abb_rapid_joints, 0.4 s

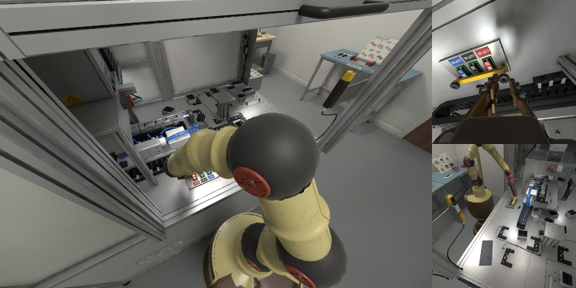R joints -26 -11 36 117 -49 25 -95, 493 129 98, 43 -14 -89, 28 96 -1, 26. Torso joints 174. Base. Camera 45 159 803, 59 -29 -75, -44 -90 0
MoveAbsJ [-25.9,-10.5,36.0,117.1,-48.6,24.6,-95.1], vmax, fine, tool0;
g_MoveTo 26.0;
Set_torso [174.4];
Set_base [0.0,0.0,0.0];

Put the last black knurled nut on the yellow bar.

MoveAbsJ [-25.7,-10.5,36.1,117.1,-48.8,24.4,-95.1], vmax, fine, tool0;
g_MoveTo 0.0;
